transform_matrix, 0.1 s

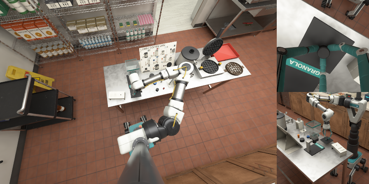R 444 -114 65, 0 1 -100, 15 99 1, 21, tips 0 -16 198, 16 9 199, -14 9 199. Camera 93 -26 1003, 34 -12 -93, -33 -94 0
matrix: -0.989 0.145 0.001 0.444 0.145 0.989 0.006 -0.114 0.000 0.006 -1.000 0.065; gripper: 0.021; thumb: 0.000 -0.016 0.198; index: 0.016 0.009 0.199; middle: -0.014 0.009 0.199

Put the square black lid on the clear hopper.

matrix: -0.991 0.137 -0.002 0.452 0.137 0.991 0.007 -0.109 0.003 0.007 -1.000 0.134; gripper: 0.017; thumb: 0.000 0.007 0.189; index: -0.016 -0.010 0.183; middle: 0.017 -0.009 0.184
